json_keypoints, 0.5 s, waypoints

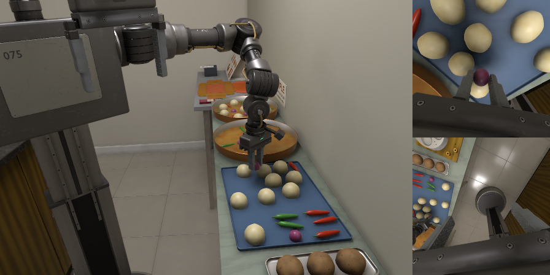R 482 63 486, 0 0 -100, 0 -100 0, 110. L 317 519 66, 1 0 -100, 6 -100 0, 30. Base. Camera 909 -89 578, -74 51 -43, 59 80 -6
{"right": {"points": [482.4, 63.4, 606.3, 482.1, 128.2, 486.3, 482.2, -1.8, 486.4]}, "left": {"points": [315.7, 519.0, 185.8, 318.3, 494.7, 65.8, 315.1, 544.2, 65.9]}, "base": [0.0, 0.0, 0.000]}

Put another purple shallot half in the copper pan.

{"right": {"points": [480.5, 64.1, 607.0, 480.5, 128.9, 486.9, 480.5, -1.1, 487.1]}, "left": {"points": [219.6, 634.8, 207.0, 221.6, 611.1, 87.0, 218.5, 659.6, 87.1]}, "base": [-0.2, 0.0, 0.000]}
